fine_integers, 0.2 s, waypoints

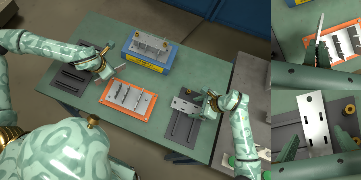R 523 -296 55, 0 42 -91, 100 -1 0, 76. L 501 95 150, 38 -24 -89, -53 -85 0, 5. Base. Camera 176 -101 859, 37 10 -92, 38 -92 5
52281,-29552,5454,-19882,-19689,-4370,7598,50148,9451,14991,28251,-8160,6741,472,0,0,0

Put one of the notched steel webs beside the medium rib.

52259,-29554,5463,-19891,-19694,-4372,7599,49365,7920,15036,27241,-10244,6496,33,0,-4,0
